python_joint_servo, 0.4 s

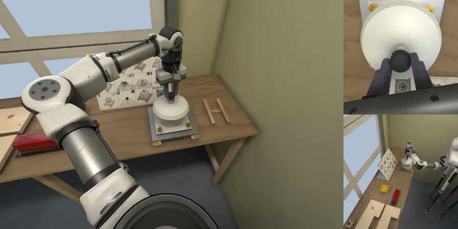R joints -45 104 84 97 -105 -94 -76, 751 -49 199, 0 0 -100, -38 93 0, 31. Torso joints 664. Base. Camera 249 -7 605, 68 -6 -73, -9 -100 0
arm.servo_j([-0.781, 1.824, 1.464, 1.697, -1.835, -1.643, -1.326])
arm.gripper.move(0.031)
torso.move(0.664)
base.move(0.000, 0.000, 0.000)

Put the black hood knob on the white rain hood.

arm.servo_j([-0.781, 1.814, 1.472, 1.704, -1.824, -1.635, -1.329])
arm.gripper.move(0.000)
